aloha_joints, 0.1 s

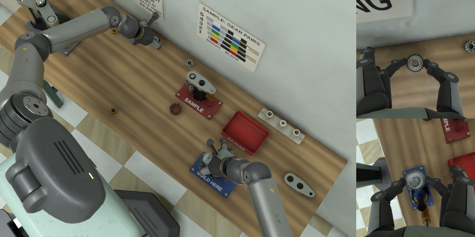R joints 64 43 -88 109 -56 -9 147, 446 -51 125, 0 47 -88, 100 0 0, 37, tips 0 -29 145, 23 77 145, 0 26 147, -23 82 144. L joints 32 55 -43 72 -44 -23 167, 625 473 48, 47 0 -88, -1 -100 0, 31, tips 0 25 145, 23 -89 140, 0 -24 146, -23 -88 140. Torso joints 876. Base. Camera 154 -229 1448, 22 26 -94, 76 -65 0
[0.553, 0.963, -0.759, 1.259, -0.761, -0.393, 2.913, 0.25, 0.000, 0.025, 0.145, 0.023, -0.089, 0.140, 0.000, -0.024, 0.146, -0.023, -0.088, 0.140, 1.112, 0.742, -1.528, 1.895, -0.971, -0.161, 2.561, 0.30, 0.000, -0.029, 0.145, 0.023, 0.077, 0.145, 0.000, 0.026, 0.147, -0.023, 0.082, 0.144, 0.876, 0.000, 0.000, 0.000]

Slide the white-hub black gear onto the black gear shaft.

[0.554, 0.962, -0.759, 1.259, -0.763, -0.394, 2.915, 0.13, 0.000, 0.010, 0.139, 0.023, -0.084, 0.143, 0.000, 0.000, 0.137, -0.023, -0.085, 0.142, 1.113, 0.742, -1.528, 1.895, -0.972, -0.161, 2.561, 0.18, 0.000, -0.012, 0.140, 0.023, 0.078, 0.145, 0.000, 0.000, 0.137, -0.023, 0.081, 0.144, 0.876, 0.000, 0.000, 0.000]
